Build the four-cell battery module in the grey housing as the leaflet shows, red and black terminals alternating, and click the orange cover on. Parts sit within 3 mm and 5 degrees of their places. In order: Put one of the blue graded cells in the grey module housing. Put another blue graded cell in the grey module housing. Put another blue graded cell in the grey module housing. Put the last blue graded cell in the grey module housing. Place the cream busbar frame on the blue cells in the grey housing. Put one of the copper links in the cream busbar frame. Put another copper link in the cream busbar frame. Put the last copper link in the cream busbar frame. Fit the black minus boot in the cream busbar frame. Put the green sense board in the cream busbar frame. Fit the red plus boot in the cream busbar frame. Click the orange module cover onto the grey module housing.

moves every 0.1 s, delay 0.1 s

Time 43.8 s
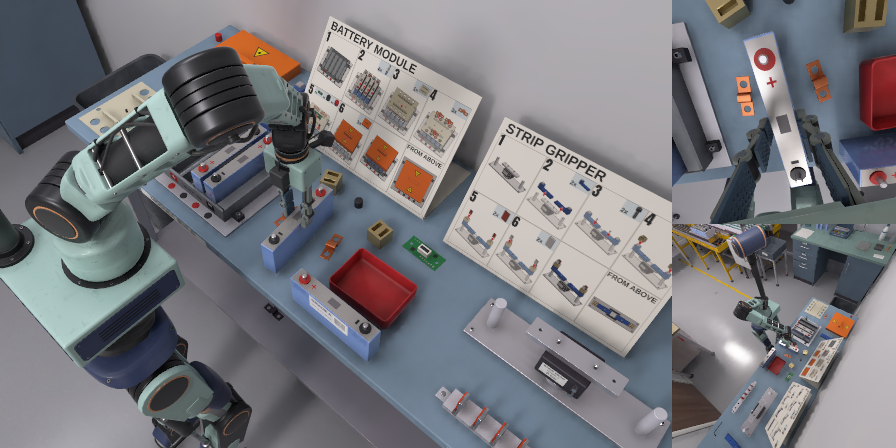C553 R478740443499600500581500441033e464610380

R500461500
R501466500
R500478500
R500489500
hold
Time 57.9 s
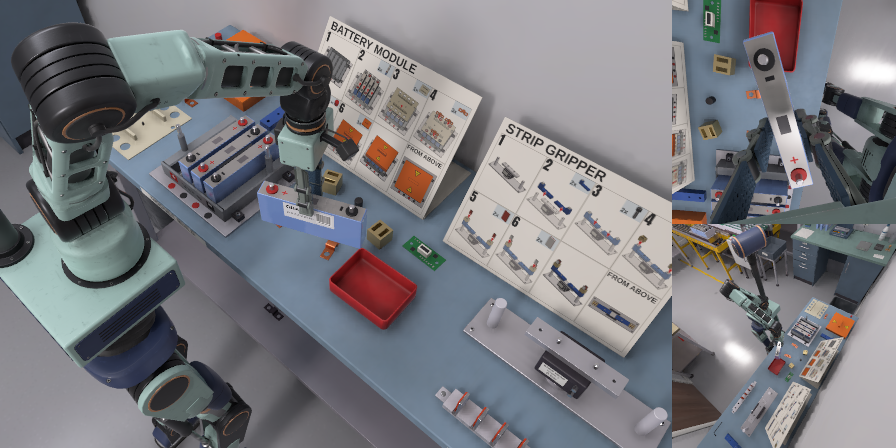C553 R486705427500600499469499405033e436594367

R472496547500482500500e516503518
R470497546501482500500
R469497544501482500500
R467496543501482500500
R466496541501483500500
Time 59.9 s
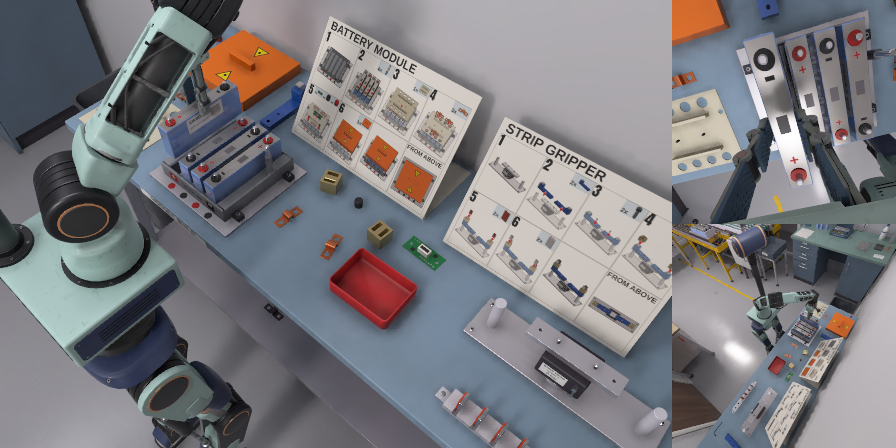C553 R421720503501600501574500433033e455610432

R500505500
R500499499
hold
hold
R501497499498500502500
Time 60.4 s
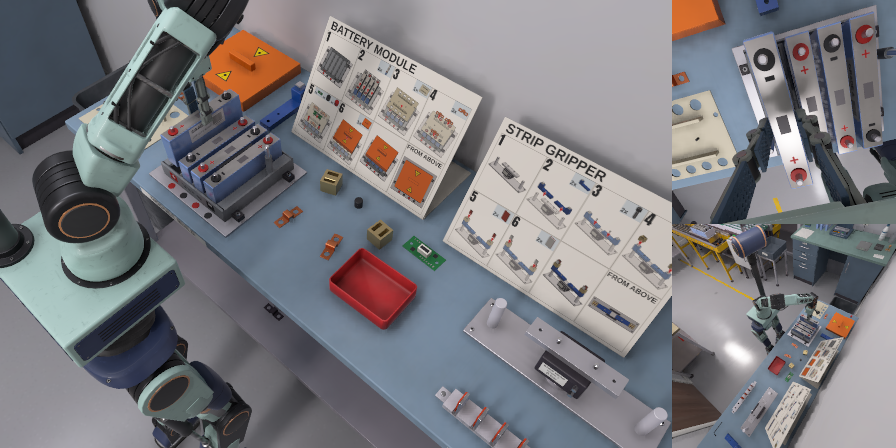C553 R421725502501600501574500433033e456612434

R501499498497500504500
R501502499497500504500
R500503500498500503500
R500504500498500502500
R501504501
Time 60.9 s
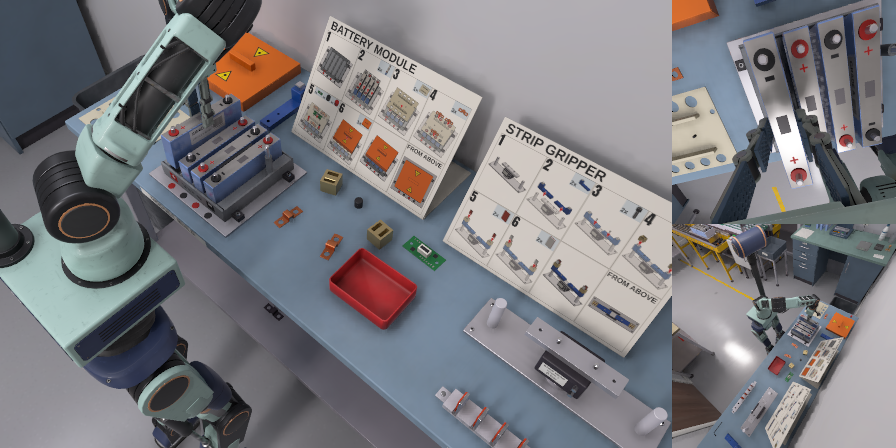C553 R421727502495600496574501433033e459616435

R502502501
R503500502
R503499503
R502498503
R500499501501500499500
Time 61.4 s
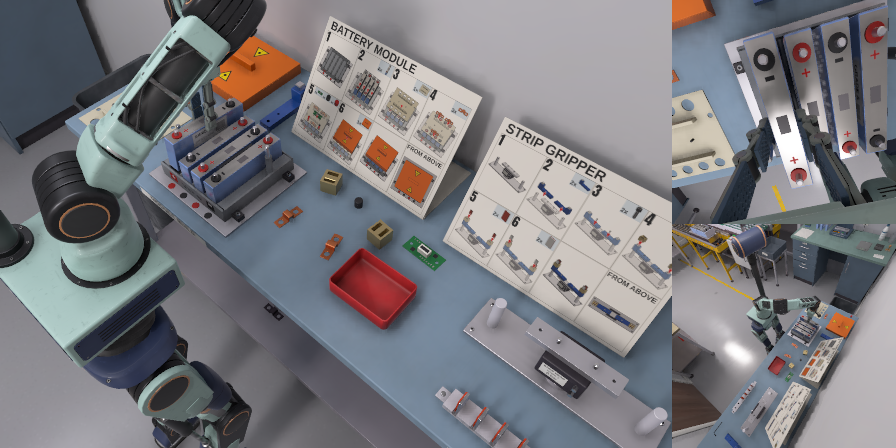C553 R422730503494600495574501433033e460619437

R500501500502500498500
R499503499502500497500
R498503499502500496500e498501504
R497503499502500496500
R498503499501500497500
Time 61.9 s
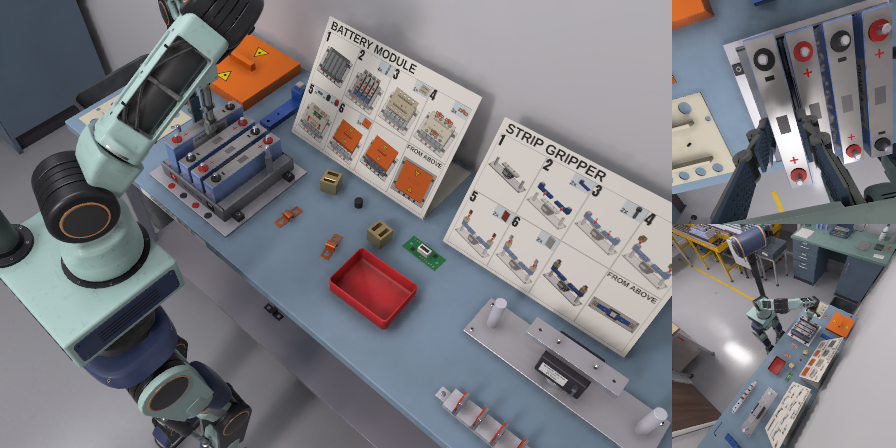C553 R421733503498600497574499433033e459619438

R498503499501500498500e500504503
R498503499e503507503
R499503499e505508502
R500503499e507509500
R500502499501500501500
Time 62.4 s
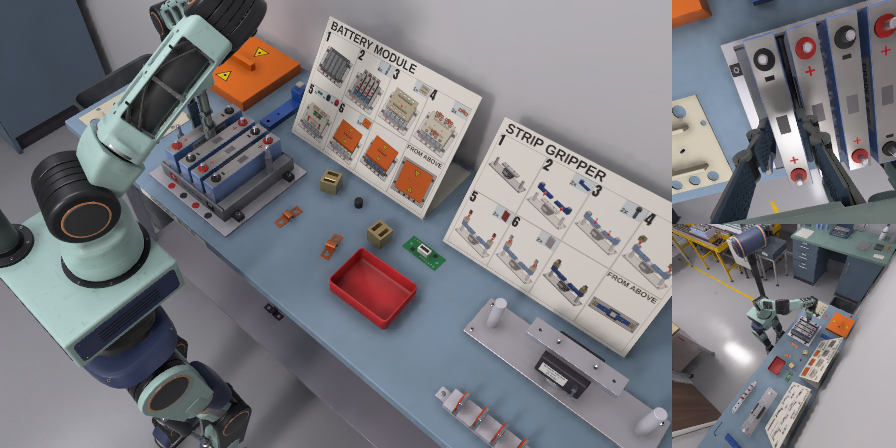C553 R421737503502600498574497433033e460621440

R500501499
R500500499
hold
hold
R500501499500500500514
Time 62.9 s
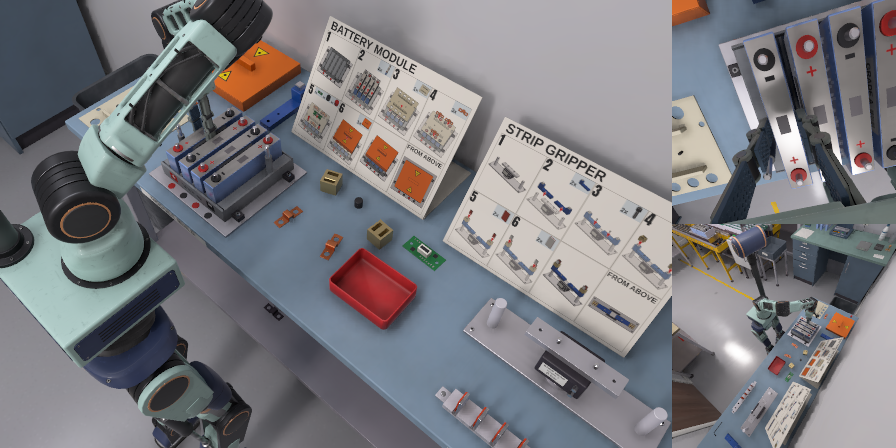C553 R421738503501600499574498433033e462623440

R500501500500500500505
hold
hold
hold
hold
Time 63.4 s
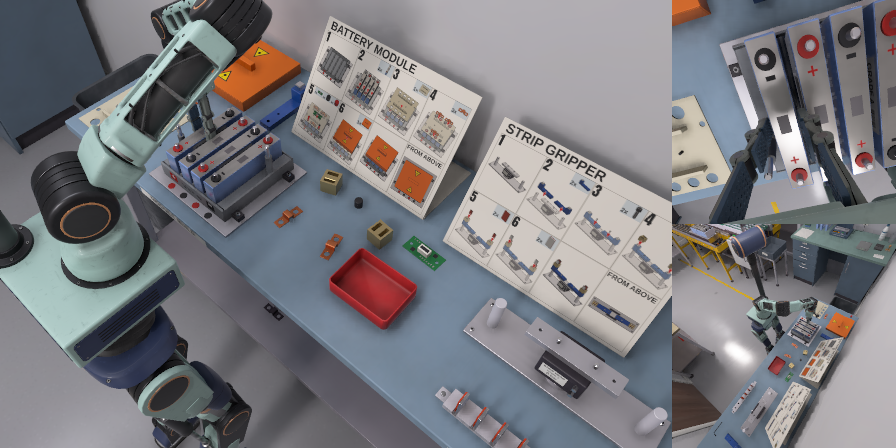C553 R421738503501600499574498433038e462623441

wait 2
R500494499
R499485500500499500503
R495474503500496500500
R491470506500493500509
R485475511500488500500
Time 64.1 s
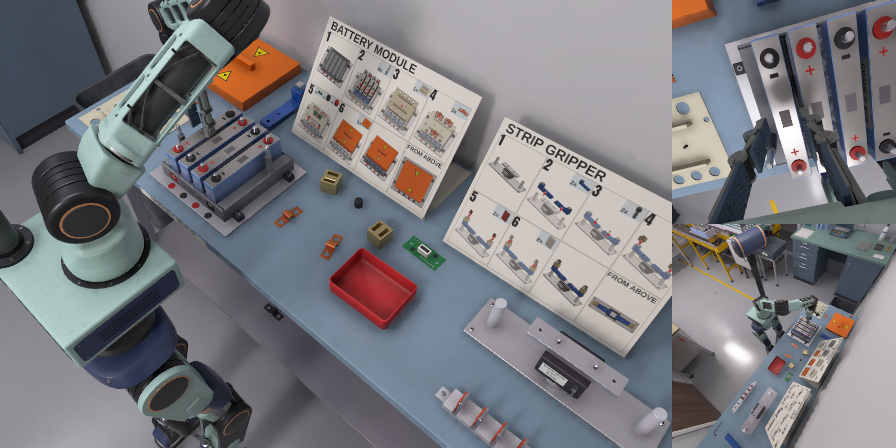C553 R420732503501600499576498434041e461621439

R480484513500484500508e500510511
R479491513499484501500e514532516
R482495511499485501500e526559520
R488497510501489500507e525563517
R495499506501495500500e513537508
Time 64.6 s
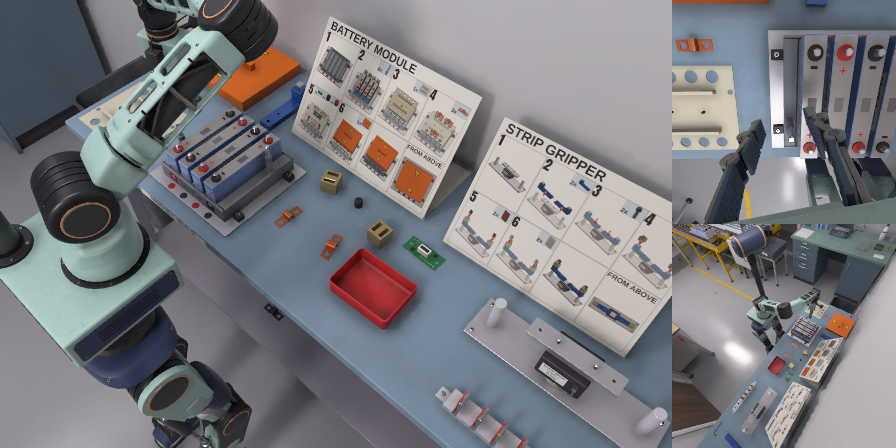C553 R410723509501600499590499457055e465633445

Re503510502
hold
hold
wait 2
R501500500
hold
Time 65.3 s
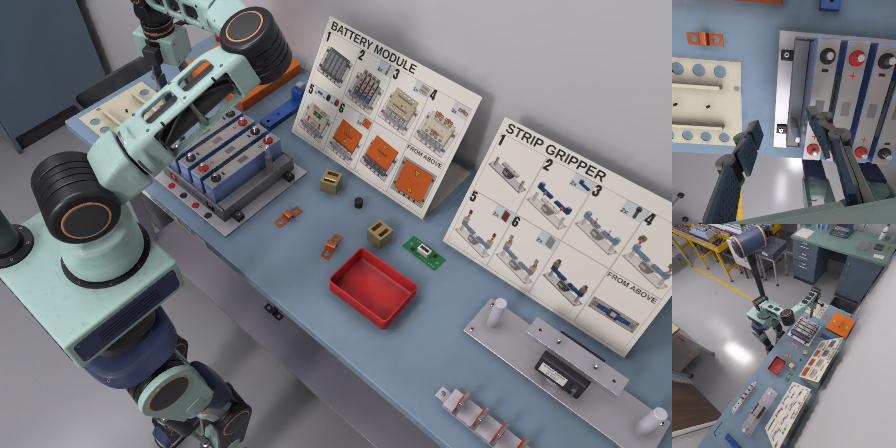C553 R409723510501600500592499461062e468642447

R502500500 B500500502
R502500499500501500500 B500500503
R503500499 B500500504
R504500499500501500500 B500500504
R505500500 B500500505
R505500500500501500500 B500500506
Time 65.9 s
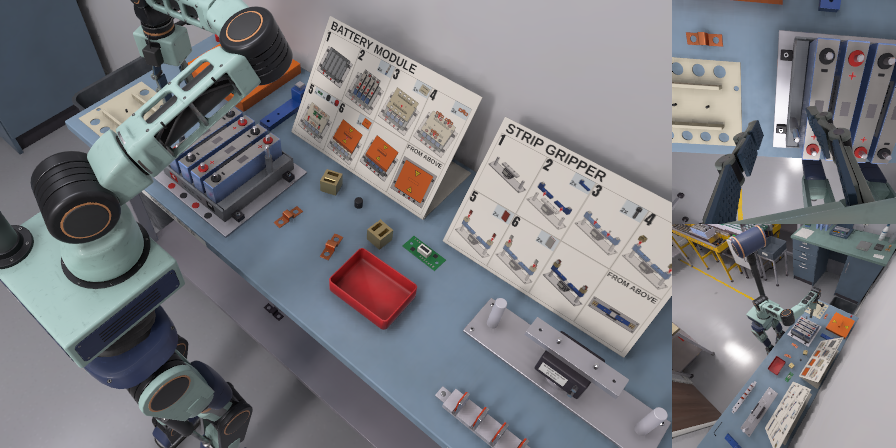C553 R409723510501600500592499461062e468642446

R506500499500502500500 B500500508
R507500499500502500500 B500500508
R508500499500502500500 B500500509
R509500499500502500500 B500500510
R509500498500502500500 B500500511
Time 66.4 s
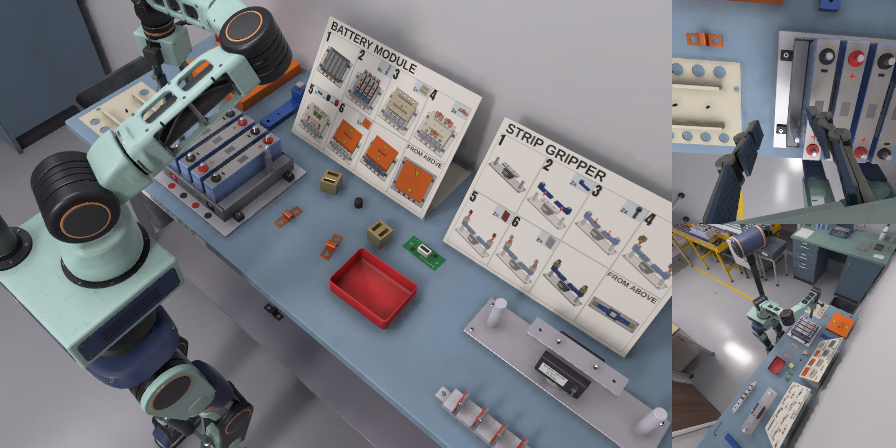C553 R409723510501600500592499461062e468641446

R510500498500502500500 B500500511
R511500499500503500500e505503495 B500500512
R511500499500503500500 B500500513
R511500498500503500500 B500500514
R512500498500503499500 B500500515
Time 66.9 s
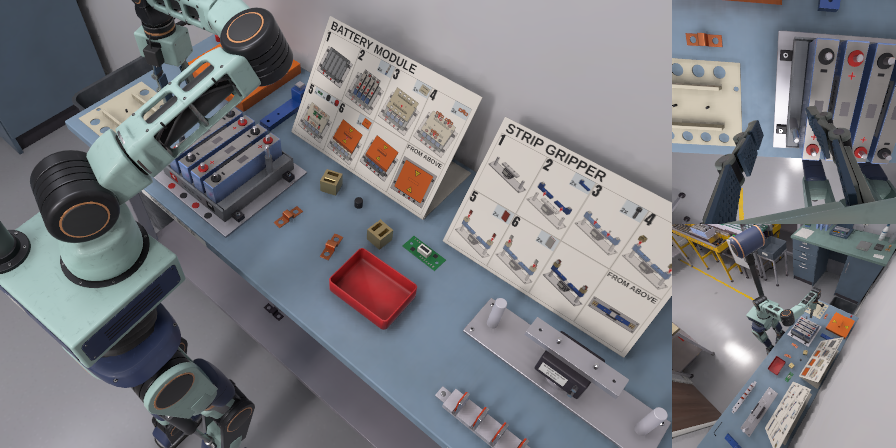C553 R410723510500600500592500460062e468642446

R513500498500503499500 B500500515
R514500499500503500500 B500500516
R515500498500503500500 B500500517
R515500498500503500500 B500500518
R515500498500504500500 B500500518
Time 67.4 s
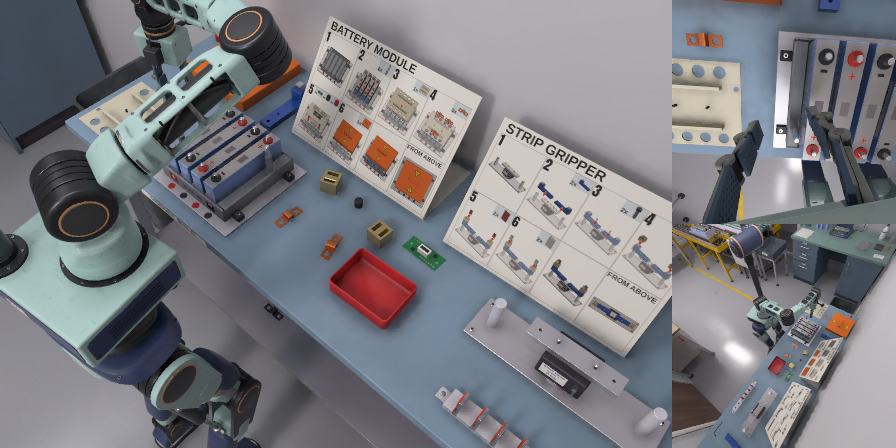C553 R410723510501600500592499461062e468641446

R516500498500504500500e508502490 B500500519
R517500497500504500500e508503490 B500500519
R517500497500504500500 B500500520
R517500497500504500500 B500500520
R518500497500504500500 B500500521
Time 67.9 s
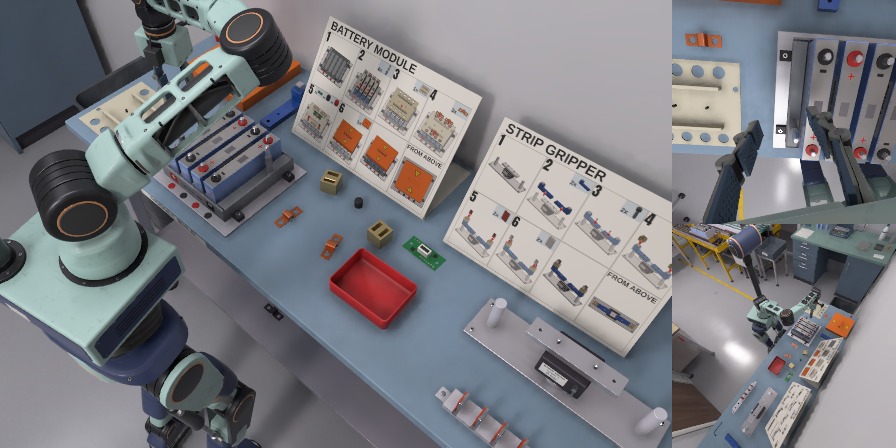C553 R410723510500600500592500461062e468642446

R519500497500504500500 B500500522
R519500497500505499500 B500500522
R518500498500505499500 B500500522
R519500498500504500500e509502488 B500500523
R520500497500504500500e510504488 B500500523
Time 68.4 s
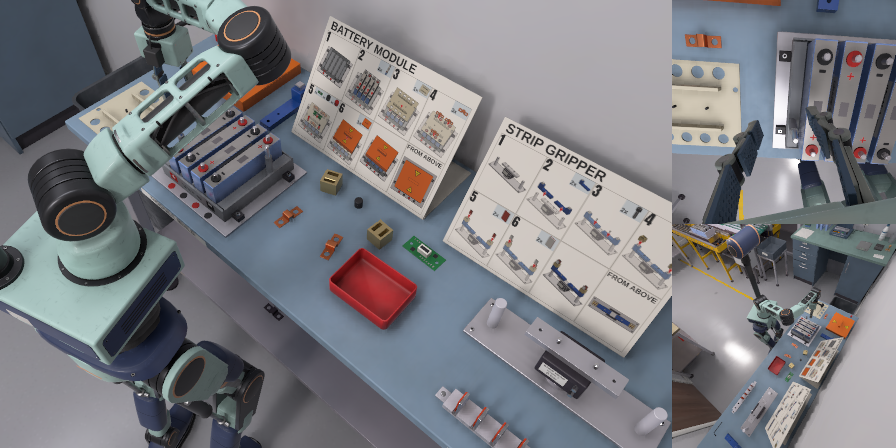C553 R410723510501600500592499460062e468641445

R520500496500505500500 B500500524
R520500497500505500500 B500500524
R520500497500505500500 B500500524
R521500497500505500500 B500500524
R521500497500505500500 B500500525
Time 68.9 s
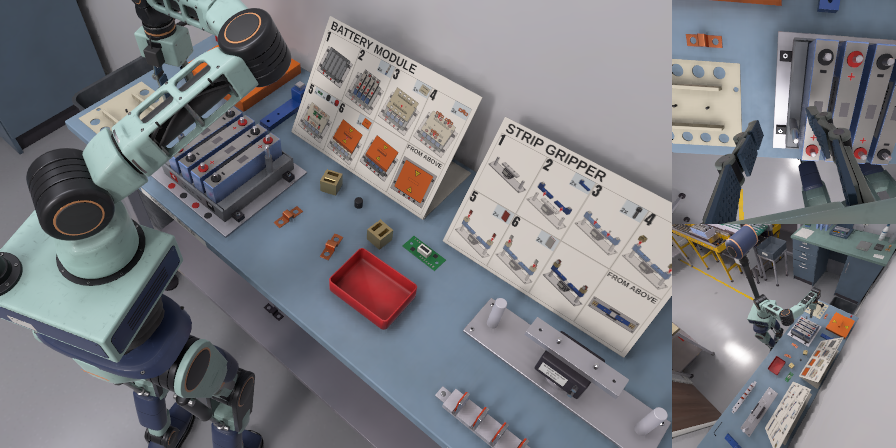C553 R410723510500600500592500460062e468641445

R521500497500505499500 B500500525
R521500497500505499500e508501488 B500500525
R521500496500505500500e509503488 B500500525
R521500496500505500500 B500500525
R521500497500505500500 B500500525
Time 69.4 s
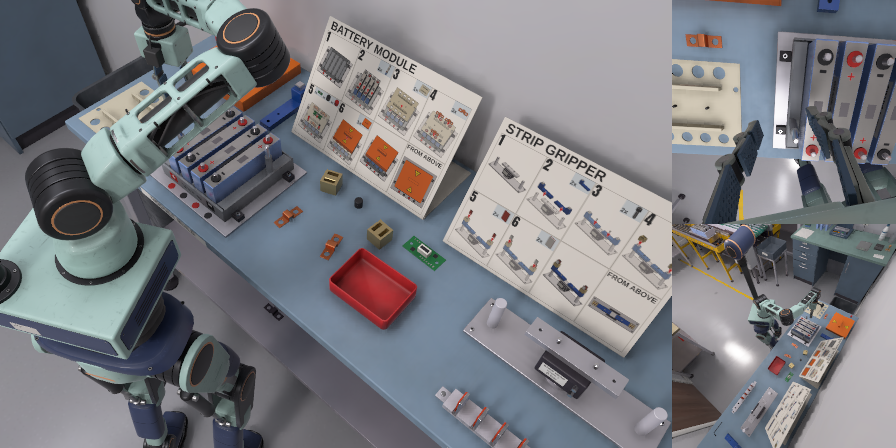C553 R410723510501600500592500460062e467641445

R522500497500505500500 B500500525
R522500497500505500500 B500500525
R521500497499505500500 B500500525
R521500497499505499500e508502489 B500500525
R521500497500505499500 B500500525
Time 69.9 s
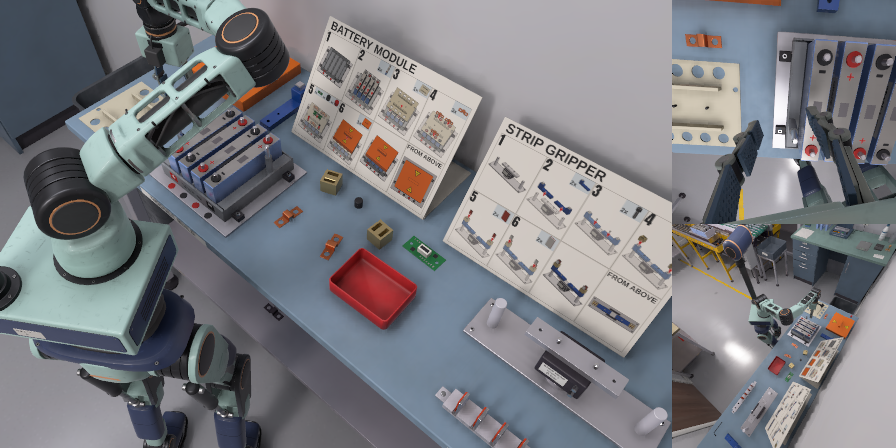C553 R410723510500600500592500460062e467641444

R521500496500505500500 B500500525
R521500496500505500500 B500500525
R520500497500505500500 B500500524
R520500497500505500500 B500500524
R520500497500505500500 B500500523
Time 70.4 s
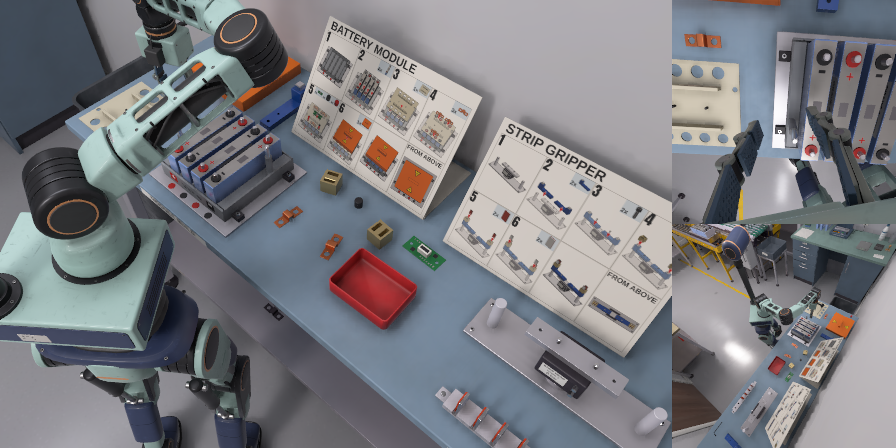C553 R410723510501600500592499460062e466641444

R520500497500505500500e508502488 B500500523
R519500497500505499500e508503489 B500500523
R519500497500504499500 B500500523
R519500497500504500500 B500500522
R518500497500504500500 B500500522
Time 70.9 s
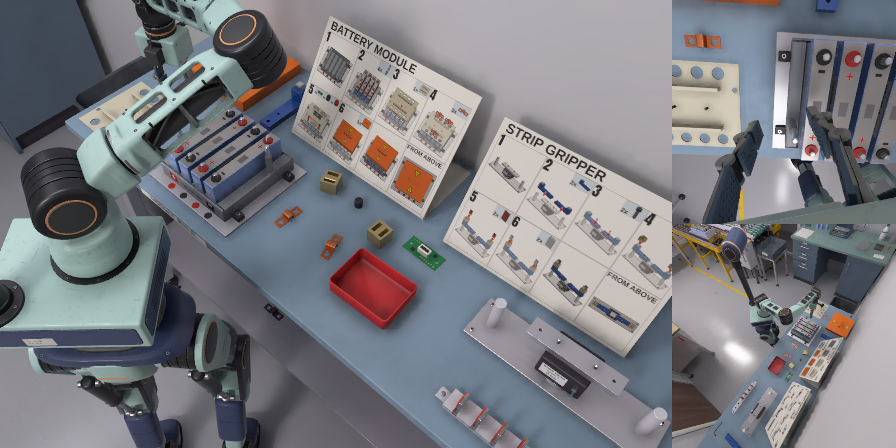C553 R410723510501600500592499460062e466641444

R518500497500504500500 B500500521
R518500498500504500500 B500500521
R517500498500504500500 B500500520
R516500497500504500500 B500500520
R516500497500504500500 B500500519
